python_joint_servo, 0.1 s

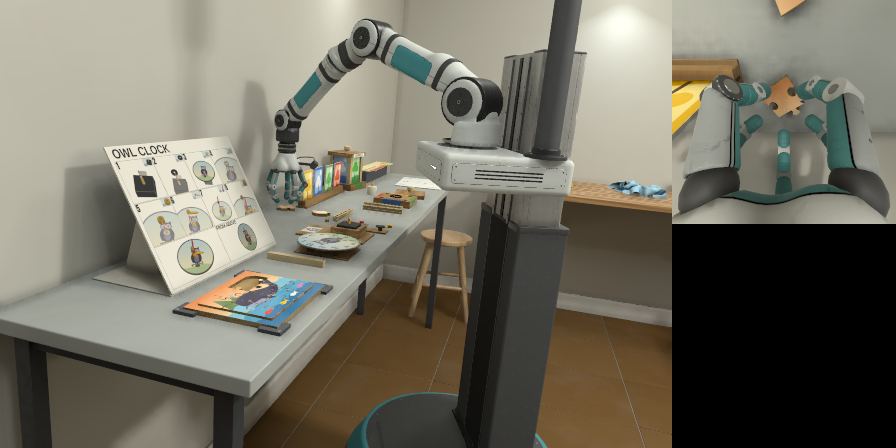R joints 44 59 74 0 48 -59, 525 -451 42, 0 0 -100, 97 25 0, 59, tips 0 -38 146, 36 -11 147, 22 30 147, -22 30 147, -36 -12 146. Torso joints 720. Base. Camera 438 1345 388, -5 -97 -23, -100 3 6
arm.servo_j([0.770, 1.021, 1.286, -0.002, 0.837, -1.026])
arm.gripper.move(0.059)
arm.move_thumb(0.000, -0.038, 0.146)
arm.move_index(0.036, -0.011, 0.147)
arm.move_middle(0.022, 0.030, 0.147)
arm.move_ring(-0.022, 0.030, 0.147)
arm.move_little(-0.036, -0.012, 0.146)
torso.move(0.720)
base.move(0.000, 0.000, 0.000)

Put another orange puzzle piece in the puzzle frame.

arm.servo_j([0.771, 1.039, 1.278, 0.002, 0.825, -1.030])
arm.move_ring(-0.023, 0.030, 0.147)
arm.move_little(-0.036, -0.011, 0.146)
